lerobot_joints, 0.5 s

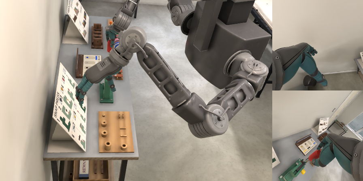R joints 2 117 -29 138 63 -80 142, 310 -493 369, 0 0 -100, -1 -100 0, 22, tips 15 21 124, 15 73 125, 6 44 74, -10 40 66. L joints 83 28 -48 87 51 -102 40, 633 159 642, 0 0 -100, -100 0 0, 96, tips 15 12 123, 21 -106 124, 4 -106 125, -13 -107 122. Torso joints 547. Base. Camera 911 862 1319, -39 -65 -65, -90 42 12
{"right_j1.pos": 2.2, "right_j2.pos": 117.3, "right_j3.pos": -29.3, "right_j4.pos": 137.9, "right_j5.pos": 62.7, "right_j6.pos": -80.0, "right_j7.pos": 142.2, "right_grip.pos": 23, "right_thumb_x.pos": 15.0, "right_thumb_y.pos": 21.1, "right_thumb_z.pos": 123.9, "right_index_x.pos": 15.3, "right_index_y.pos": 73.3, "right_index_z.pos": 125.2, "right_middle_x.pos": 6.1, "right_middle_y.pos": 43.8, "right_middle_z.pos": 73.6, "right_ring_x.pos": -10.1, "right_ring_y.pos": 40.0, "right_ring_z.pos": 65.8, "left_j1.pos": 83.3, "left_j2.pos": 28.3, "left_j3.pos": -48.4, "left_j4.pos": 87.2, "left_j5.pos": 50.8, "left_j6.pos": -101.8, "left_j7.pos": 40.4, "left_grip.pos": 100, "left_thumb_x.pos": 15.0, "left_thumb_y.pos": 12.0, "left_thumb_z.pos": 123.1, "left_index_x.pos": 21.1, "left_index_y.pos": -105.6, "left_index_z.pos": 124.2, "left_middle_x.pos": 4.0, "left_middle_y.pos": -106.2, "left_middle_z.pos": 125.3, "left_ring_x.pos": -12.6, "left_ring_y.pos": -106.9, "left_ring_z.pos": 121.5, "t1.pos": 547.2, "forward.pos": 0.0, "left.pos": 0.0, "turn_left.pos": 0.0}

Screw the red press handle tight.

{"right_j1.pos": 4.1, "right_j2.pos": 120.1, "right_j3.pos": -32.7, "right_j4.pos": 139.8, "right_j5.pos": 59.1, "right_j6.pos": -74.7, "right_j7.pos": 138.3, "right_grip.pos": 12, "right_thumb_x.pos": 15.0, "right_thumb_y.pos": 27.9, "right_thumb_z.pos": 124.0, "right_index_x.pos": 15.1, "right_index_y.pos": 64.5, "right_index_z.pos": 125.3, "right_middle_x.pos": 6.0, "right_middle_y.pos": 43.8, "right_middle_z.pos": 74.1, "right_ring_x.pos": -10.1, "right_ring_y.pos": 40.0, "right_ring_z.pos": 65.4, "left_j1.pos": 83.3, "left_j2.pos": 28.3, "left_j3.pos": -48.4, "left_j4.pos": 87.2, "left_j5.pos": 50.8, "left_j6.pos": -101.8, "left_j7.pos": 40.4, "left_grip.pos": 100, "left_thumb_x.pos": 15.0, "left_thumb_y.pos": 12.0, "left_thumb_z.pos": 123.1, "left_index_x.pos": 21.1, "left_index_y.pos": -105.6, "left_index_z.pos": 124.2, "left_middle_x.pos": 4.0, "left_middle_y.pos": -106.2, "left_middle_z.pos": 125.3, "left_ring_x.pos": -12.6, "left_ring_y.pos": -106.9, "left_ring_z.pos": 121.5, "t1.pos": 547.2, "forward.pos": 0.1, "left.pos": 0.0, "turn_left.pos": 0.0}
